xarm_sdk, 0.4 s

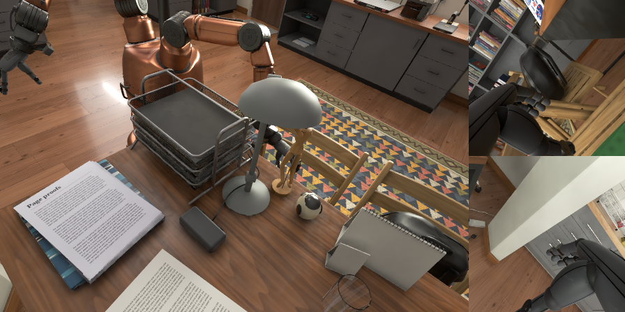R 598 69 894, 0 0 -100, 100 0 0, 81, tips 13 -10 103, 18 89 104, 3 90 105, -11 90 102. L 7 789 666, -1 34 -94, 4 -94 -34, 60, tips 13 -3 104, 17 -75 105, 4 -76 106, -10 -76 102. Camera 733 1039 1414, -58 -41 -70, -67 73 12
right.set_servo_cartesian([598.3, 68.6, 894.2, 180.0, 0.0, 89.9])
right.set_gripper_position(850)
right.move_thumb(12.5, -10.3, 103.3)
right.move_index(17.8, 89.0, 104.3)
right.move_middle(3.3, 89.6, 105.3)
right.move_ring(-10.6, 89.9, 102.2)
left.set_servo_cartesian([6.5, 789.4, 666.5, -159.9, -0.1, 2.4])
left.set_gripper_position(630)
left.move_thumb(12.9, -3.3, 104.3)
left.move_index(17.1, -75.4, 105.2)
left.move_middle(3.5, -75.8, 105.5)
left.move_ring(-10.4, -76.0, 102.4)

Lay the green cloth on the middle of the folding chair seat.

finish()
